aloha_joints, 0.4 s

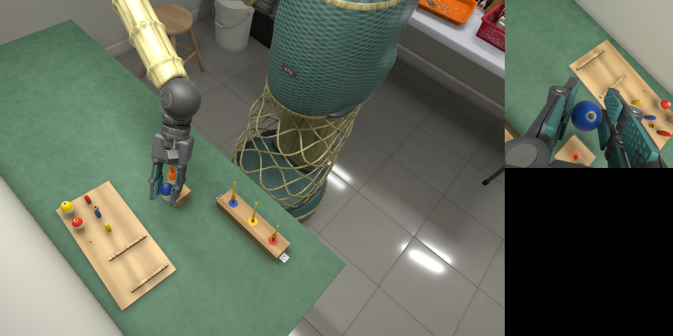R joints 117 26 66 108 -99 -53 58, 776 77 997, 47 25 -84, 49 -87 1, 34. Torso joints 571. Base. Camera 1005 439 1735, -48 -30 -82, -67 73 13
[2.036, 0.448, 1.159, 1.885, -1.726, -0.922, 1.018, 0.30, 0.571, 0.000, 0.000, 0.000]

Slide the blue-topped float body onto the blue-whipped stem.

[2.102, 0.384, 1.204, 2.015, -1.728, -1.000, 1.221, 0.26, 0.572, 0.000, 0.000, 0.000]
